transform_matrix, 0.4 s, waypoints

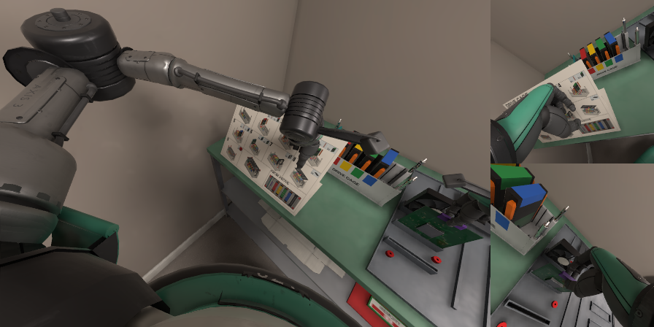R 394 -449 143, -7 -12 -99, 88 -48 0, 4, tips 15 37 125, 24 56 126, 6 56 125, -10 40 65, -21 39 59. L 400 -40 240, 0 -1 -100, -97 26 0, 9, tips 15 -30 124, 15 -63 125, 7 -44 75, -10 -41 66, -22 -39 59. Base. Head 17 49. Camera 86 22 567, 61 19 -77, 28 -96 -1
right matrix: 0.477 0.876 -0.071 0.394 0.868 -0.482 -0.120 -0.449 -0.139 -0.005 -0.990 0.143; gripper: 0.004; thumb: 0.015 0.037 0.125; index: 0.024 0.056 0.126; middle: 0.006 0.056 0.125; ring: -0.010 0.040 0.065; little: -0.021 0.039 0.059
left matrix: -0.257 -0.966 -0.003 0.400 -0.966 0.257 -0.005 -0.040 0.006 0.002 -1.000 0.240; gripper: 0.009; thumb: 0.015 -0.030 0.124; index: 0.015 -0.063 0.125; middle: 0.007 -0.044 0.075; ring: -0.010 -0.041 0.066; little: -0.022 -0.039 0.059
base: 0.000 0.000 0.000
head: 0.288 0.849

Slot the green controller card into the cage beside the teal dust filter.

right matrix: 0.483 0.872 -0.080 0.394 0.863 -0.490 -0.122 -0.449 -0.145 -0.010 -0.989 0.160; gripper: 0.000; thumb: 0.016 0.050 0.120; index: 0.022 0.050 0.123; middle: 0.006 0.049 0.122; ring: -0.010 0.040 0.061; little: -0.020 0.040 0.055
left matrix: -0.252 -0.968 -0.003 0.400 -0.968 0.252 -0.003 -0.041 0.004 0.002 -1.000 0.240; thumb: 0.015 -0.031 0.125; index: 0.015 -0.063 0.126; ring: -0.010 -0.041 0.065; little: -0.021 -0.039 0.059
base: 0.000 0.000 -0.001
head: 0.287 0.847
